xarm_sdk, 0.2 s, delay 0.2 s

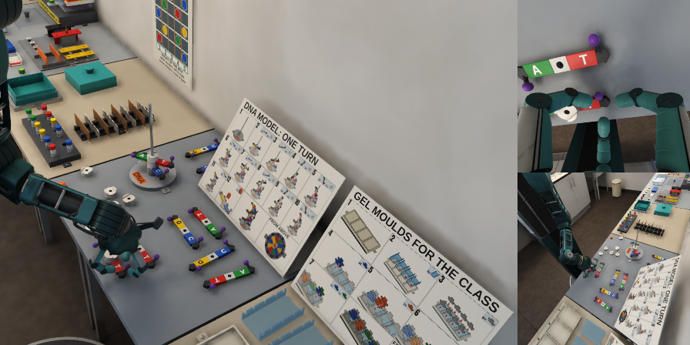R 244 -81 23, 0 0 -100, -60 -80 0, 36, tips 0 -26 137, 23 13 137, -23 13 137. Base. Camera -36 -939 1016, 48 63 -61, 83 -56 8
arm.set_servo_cartesian([244.5, -81.2, 22.8, 179.9, 0.1, -36.9])
arm.set_gripper_position(209)
arm.move_thumb(0.0, -26.5, 136.6)
arm.move_index(23.0, 13.3, 136.5)
arm.move_middle(-22.9, 13.2, 136.5)
base.move(0.0, 0.0, 0.0)

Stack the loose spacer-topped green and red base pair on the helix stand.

arm.set_servo_cartesian([244.4, -80.7, 1.1, 180.1, 0.1, -36.9])
arm.set_gripper_position(154)
arm.move_thumb(0.0, -21.2, 136.7)
arm.move_index(19.0, 10.3, 136.5)
arm.move_middle(-18.9, 10.2, 136.5)
base.move(0.1, 0.0, 0.0)
